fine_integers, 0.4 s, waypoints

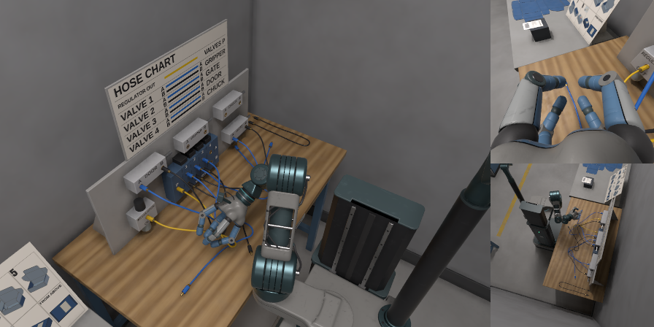R 40 -420 178, 75 -32 -58, -66 -49 -57, 38, tips 0 -28 157, 28 0 157, 0 28 158, -29 0 157. Base. Camera 557 41 1146, -62 -39 -69, -54 84 1
3961,-41980,17812,-21987,14826,-13346,3791,0,-2844,15743,2824,0,15729,0,2847,15767,-2856,0,15744,0,0,0

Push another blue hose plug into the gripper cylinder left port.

12846,-43315,8731,-23286,9941,-12004,3822,0,-2861,15749,2851,0,15739,0,2903,15770,-2945,0,15767,-18,-1,-1
